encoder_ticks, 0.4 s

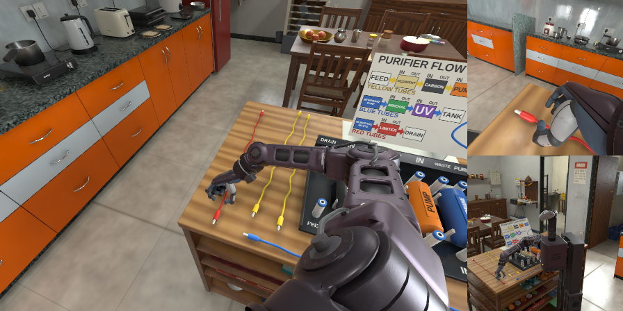R joints 26 68 -50 92 115 -44 -29, 412 -257 38, -26 41 -87, 85 52 -1, 16, tips 14 19 91, 14 59 92, 6 37 62, -8 33 55, -18 33 50. Torso joints 753. Base. Head -41 46. Camera 112 -56 616, 53 -45 -72, -65 -76 0
2346,2826,1474,3089,3353,1544,1721,16,14,19,91,14,59,92,6,37,62,-8,33,55,-18,33,50,753,0,0,2048,1585,2568

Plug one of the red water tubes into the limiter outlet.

2340,2819,1471,3085,3347,1552,1718,16,13,20,91,14,59,92,6,37,62,-8,33,54,-17,33,50,753,0,0,2048,1585,2568
